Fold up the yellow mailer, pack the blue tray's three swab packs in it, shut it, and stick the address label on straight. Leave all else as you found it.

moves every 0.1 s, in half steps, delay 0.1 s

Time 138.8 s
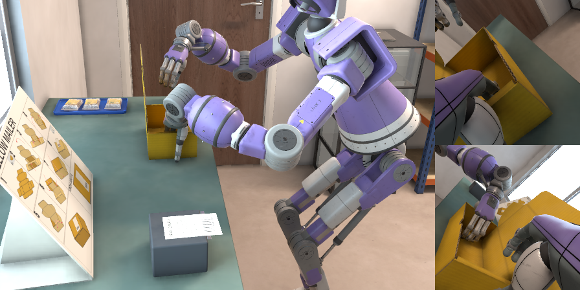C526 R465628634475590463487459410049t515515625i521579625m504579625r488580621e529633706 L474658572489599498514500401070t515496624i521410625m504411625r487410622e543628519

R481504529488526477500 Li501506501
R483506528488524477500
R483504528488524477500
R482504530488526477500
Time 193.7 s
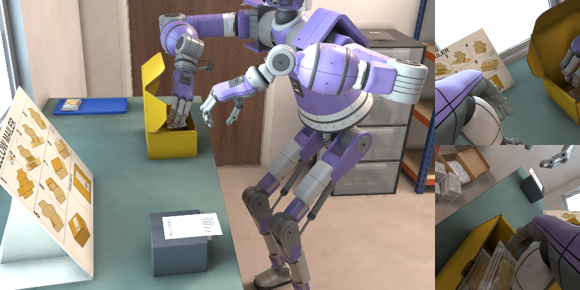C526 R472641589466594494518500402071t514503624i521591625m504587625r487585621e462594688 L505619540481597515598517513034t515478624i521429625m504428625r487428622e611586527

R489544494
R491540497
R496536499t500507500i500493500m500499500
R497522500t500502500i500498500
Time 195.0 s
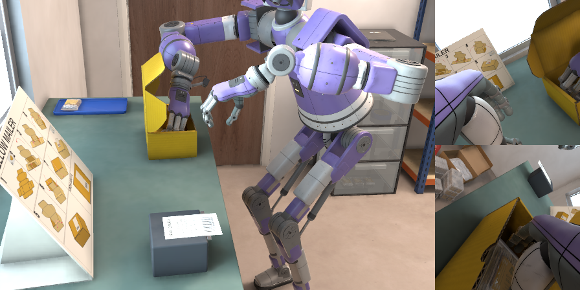C526 R470653588466594494518500402089t514495624i521599625m504599625r487598621e463601687 L505619540481597515598517512034t515478624i521429625m504428625r487428622e611586527

hold
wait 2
R504472501e496476501
R511442506
R521422515
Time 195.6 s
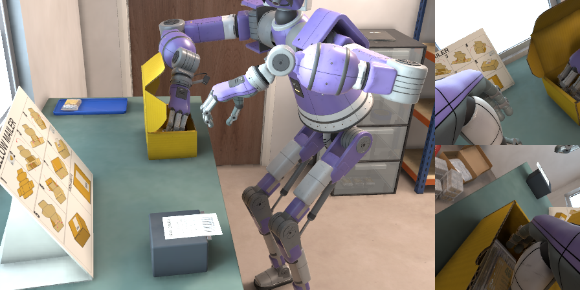C526 R470649588466594494518500402087t515496624i521598625m504598625r487598621e463599687 L505619540481597515598517512034t515478624i521429625m504428625r487428622e611586527

R529416531500502500500t500505500i500496500m500497500r500497500
R520434559500508500500t500508500i500494500m500494500r500495500
R507458588500516500500i500494500r500495500
R494476603501520499500i500495500m500495500r500495500e514480595
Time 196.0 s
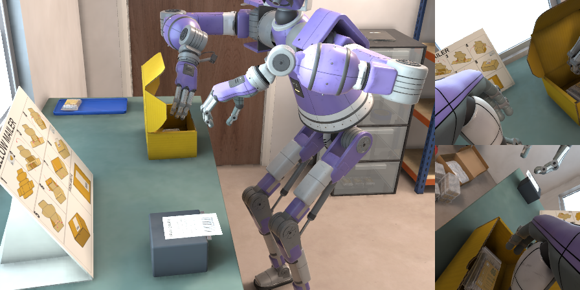C526 R475634598466594495514500401076t515502624i521593625m504594625r487594621e462591692 L505619540481597515598517512034t515478624i521429625m504428625r487428622e611586527

R487486605501522499500t500506500m500498500r500496500
R483490606501524499500t500501500i500499500m500498500
R480492606501526499500t500501500i500498500m500497500r500497500
R470494602501528499500m500497500
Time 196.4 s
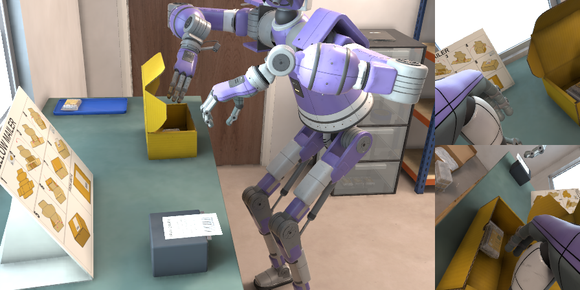C526 R472630620466594500498500400069t515506624i521589625m504590625r487590621e467589714 L505619540481597515598517512034t515478624i521429625m504428625r487428622e611586527

R457494598500532500500
R446498590501534501500
R439500583503536500500
R436500580501538499500
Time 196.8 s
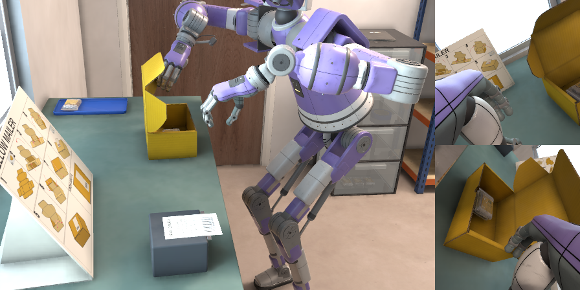C526 R463629641467594509474500403067t515506624i521588625m504588625r487588621e478589734 L505619540481597515598517512034t515478624i521429625m504428625r487428622e611586527

R436500580500538500500
R437500581501536501500
R434500573500536500500
R421504546497538497500e504494507
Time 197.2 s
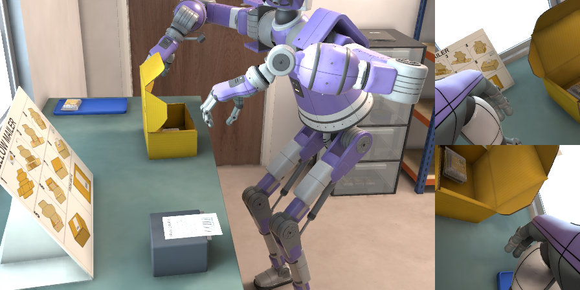C526 R449629659471594517449500414067t515506624i521588625m504588625r487588621e488589744 L505619540481597515598517512034t515478624i521429625m504428625r487428622e611586527

R408506514491536494500
R402506494489534494500
R404508493489534494500
R401508493489536494500
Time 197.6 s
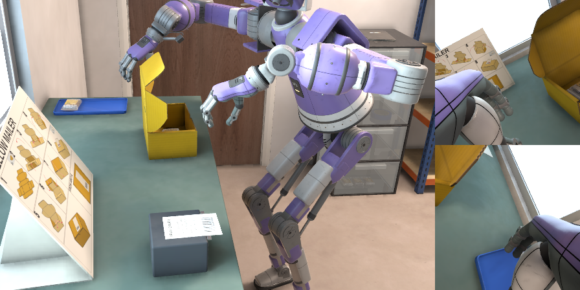C526 R430631662480596518428498430067t515506624i521588625m504588625r487588621e485588742 L505619540481597515598517513034t515478624i521429625m504428625r487428622e611586527

R402508494489534494500
R401508493487534496500
R404506493487534496500e463500447
R401506493486536494500e463498441
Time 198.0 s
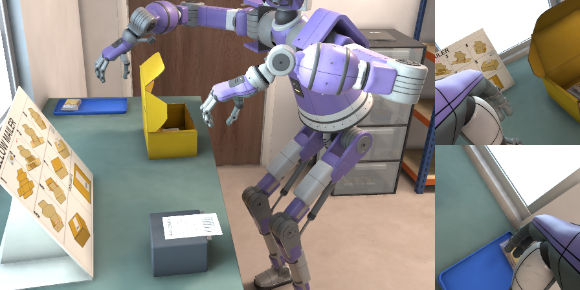C526 R410633661489598513413497452067t515506624i521588625m504588625r487588621e477590732 L505619540481597515598517512034t515478624i521429625m504428625r487428622e611586527

R402506494489534494500
R402510494489534494500
R402510494487534496500
R404508493487534496500
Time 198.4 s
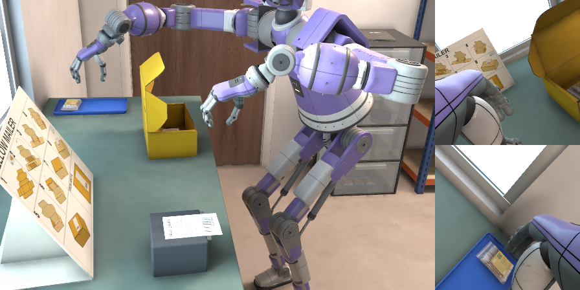C526 R389634661497600506403499476067t515506624i521588625m504588625r487588621e469590719 L505619540481597515598517513034t515478624i521429625m504428625r487428622e611586527

R409506493490532496500
R443504495494520497500
R479502496497508500500
hold
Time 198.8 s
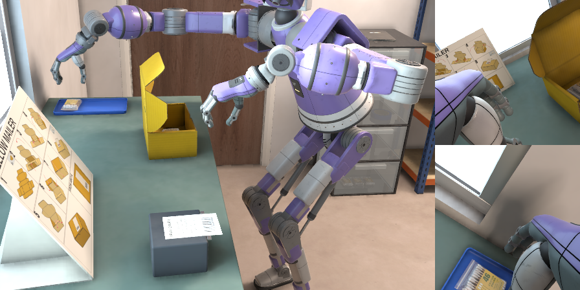C526 R374636660501600500400501494067t515506624i521588625m504588625r487588621e463591700 L504619540481597515598517513034t515478624i521429625m504428625r487428622e611586527

R500500497500500503500
R500500497
hold
R500504500
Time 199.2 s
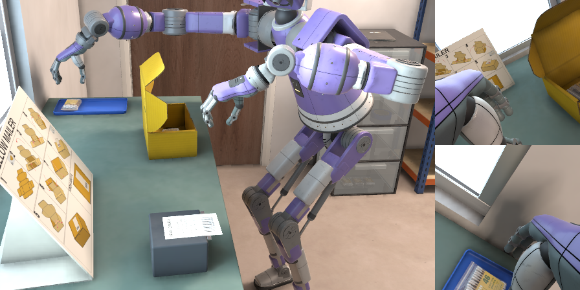C526 R374635659500600500400500495067t515506624i521588625m504588625r487588621e463591699 L505619540481597515598517512034t515478624i521429625m504428625r487428622e611586527

R497536503
R496576504500502500500
R496590504e500534492
R496574501
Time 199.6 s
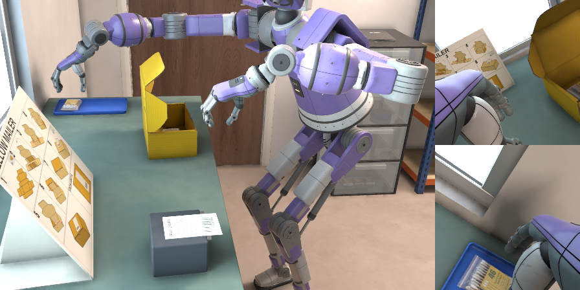C526 R374646660500600500400500495067t515506624i521588625m504588625r487588621e463595699 L505619540481597515598517512034t515478624i521429625m504428625r487428622e611586527

R499558501
R500546500
R500526500
R500510500
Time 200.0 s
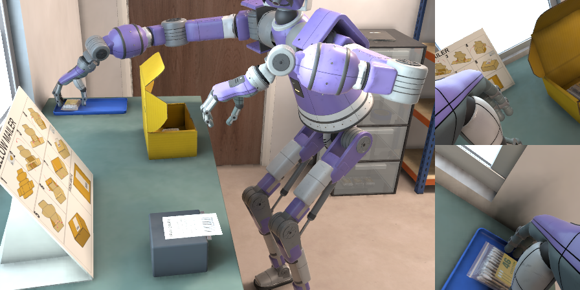C526 R373657660500600500400500495067t515506624i521588625m504588625r487588621e464600697 L505619540481597515598517512034t515478624i521429625m504428625r487428622e611586527

hold
Rt500504500i500497500m500498500r500498500
Rt500509500i500491500m500492500r500492500
Rt500513500i500487500m500488500r500488500
Rt500512500i500489500m500488500r500488500
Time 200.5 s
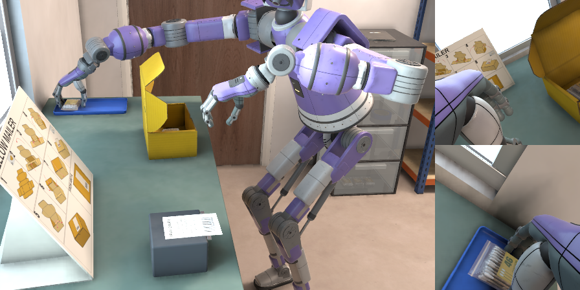C526 R373658660500600500400500495060t515510624i521584625m504585625r487585621e464601697 L505619540481597515598517512034t515478624i521429625m504428625r487428622e611586527

Rt500502500i499500500m500501500r500496500
Rt501507500i500500499r500499500
Rt501512499i500498500m500502500
Rt500511499i500495500
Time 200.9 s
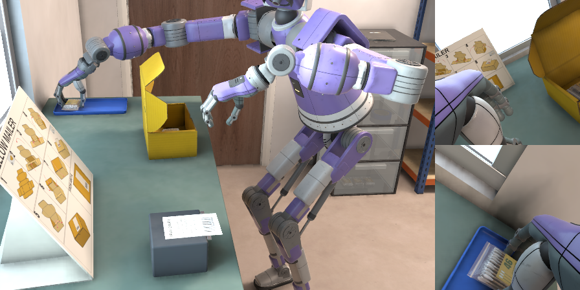C526 R373658660500600500400500496050t515514624i521578625m504580625r487578622e464601697 L505619540481597515598517512034t515478624i521429625m504428625r487428622e611586527

Rt499511498i500492499m500496499
Ri500491499m500495499
R500498500t499510499i500491499r501497499
R500484500m500497500
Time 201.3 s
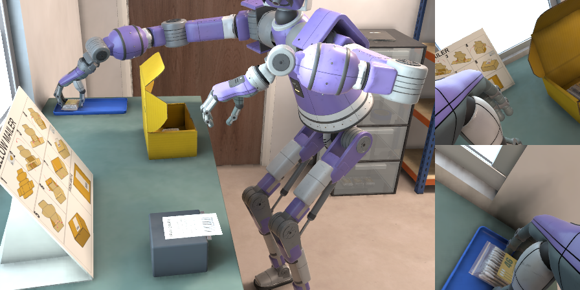C526 R373658660500600500400500496045t515517624i521578625m504579625r487578622e464601697 L505619540481597515598517512034t515478624i521429625m504428625r487428622e611586527

R500466500t500511499i500493499
R500444500m500499500
R499426499
R500416500
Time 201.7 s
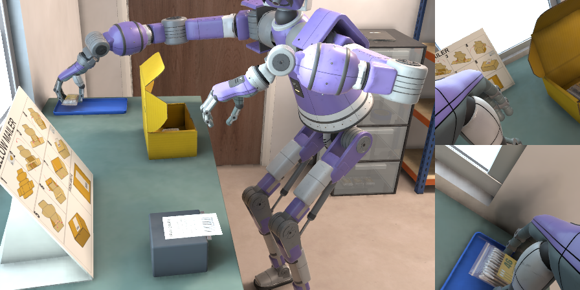C526 R373651660500600500400500496044t515518624i521576625m504577625r488577621e464598698 L505619540481597515598517512034t515478624i521429625m504428625r487428622e611586527

R500418500
R500446500e499468501
R500480500e500484500
hold
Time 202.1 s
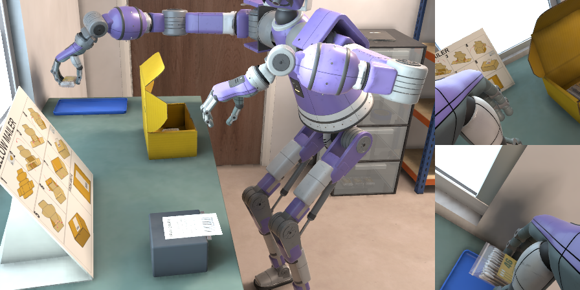C526 R373636660500600500400500495043t515518624i521576625m504577625r488577621e463591699 L505619540481597515598517512034t515478624i521429625m504428625r487428622e611587527

hold
hold
hold
R538496498
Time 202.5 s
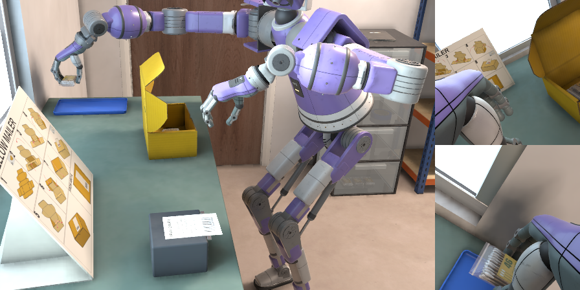C526 R373635660500600500400500496043t515518624i521576625m504577625r488577621e463590699 L505619540481597515598517512034t515478624i521429625m504428625r487428622e611586527

R578494498
R600494500500498500500
R605494499
R607494496e529492570
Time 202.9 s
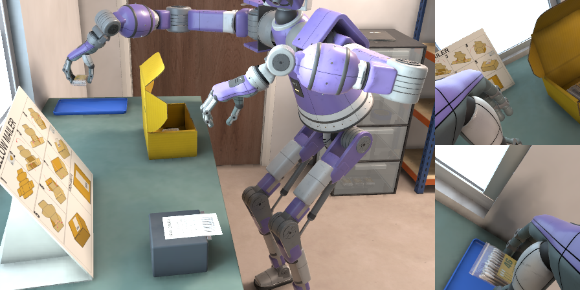C526 R386635660499600500400499495043t515518624i521576625m504577625r488577621e467591712 L505619541481597515598517512034t515478624i521429625m504428625r487428622e611586527

R607494496500498497500t501510498r499499500
R606494497
R606494497500498497500
R605494496
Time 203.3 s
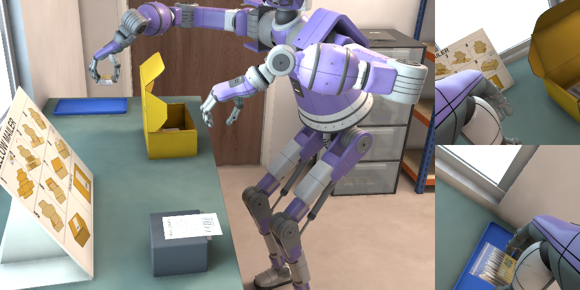C526 R409633659499600500400499494043t515519624i521576625m504577625r487577621e473590726 L505619540481597515598517512034t515478624i521429625m504428625r487428622e611586527

R606494495500498497500
R606494492
R603494486e509490514
R602494476501502499500
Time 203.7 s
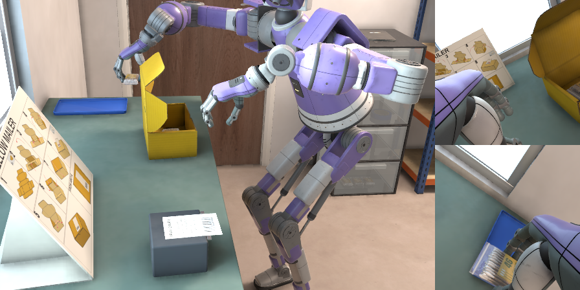C526 R431632658500600500400500493043t515519624i521576625m504578625r487577621e477590733 L505619540481597515598517512034t515478624i521429625m504428625r487428622e611586527

R599494468501504499500
R596496457500504497500
R593496448499506499500
R590496440500508500500e452486409
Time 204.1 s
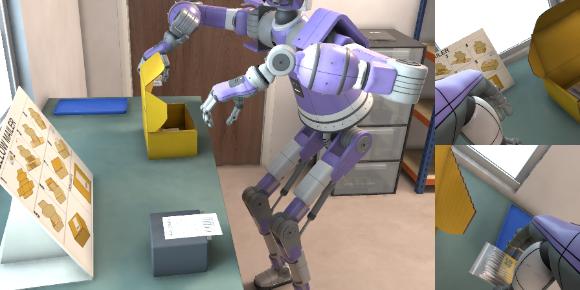C526 R452631652500600500400500495043t515519624i521576625m504578625r487577621e474589729 L505619540481597515598517512034t515478624i521429625m504428625r487428622e611586527

R583498435501508499500e455460392
R576498426e462442379
R563500419e475436374 Le500500500
R543502408e487432379
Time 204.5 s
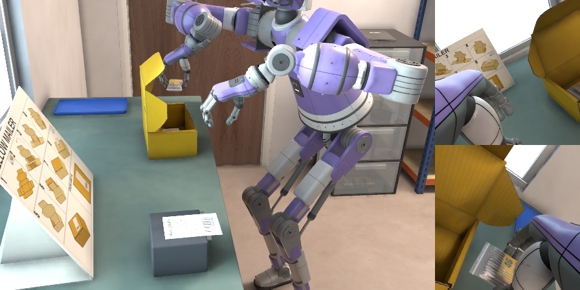C526 R469630638500600500400500500043t515519624i521576625m504578625r487577621e465582707 L505619540481597515598517512034t515478624i521429625m504428625r487428622e611586527

R522506404499494499500e504432392
R503506397499488499500e512444405
R488506398500484500500e510474421
R479508398500482500500e508502429
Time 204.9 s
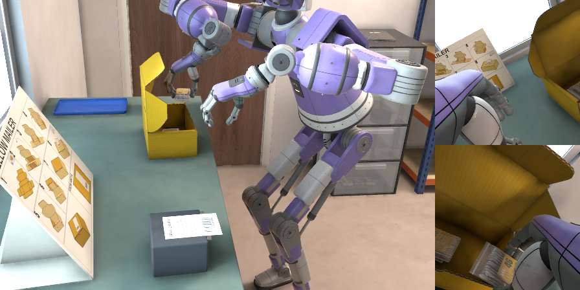C526 R475631617500600500400500496043t515519624i521576625m504578625r487577621e465568683 L505619540481597515598517512034t515478624i521429625m504428625r487428622e611587527

R475510397499482499500e508512435
R475510397499482499500
R476508401497482500500e509528439
R482506432e504526465
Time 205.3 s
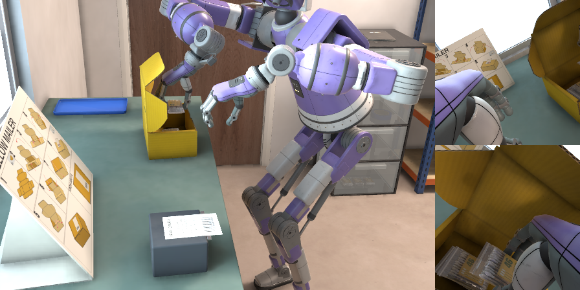C526 R470633596501600501401501484043t515519624i521576625m504578625r487577621e467569668 L505619540481597515598517512034t515478624i521429625m504428625r487428622e611587527

R491504472
R497502497499498501500
hold
hold
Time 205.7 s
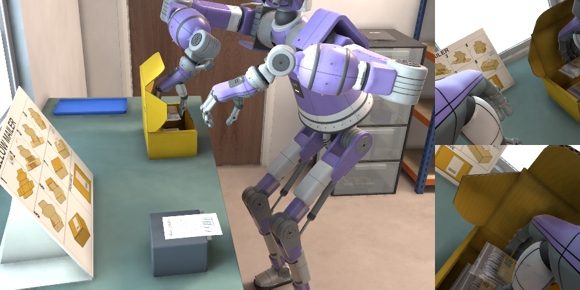C526 R468634587500600500402500479043t515519624i521576625m504578625r487577621e468573662 L505619540481597515598517512034t515478624i521429625m504428625r487428622e611587527

R499520501
R499542501
R500548500500502500500
R501542499
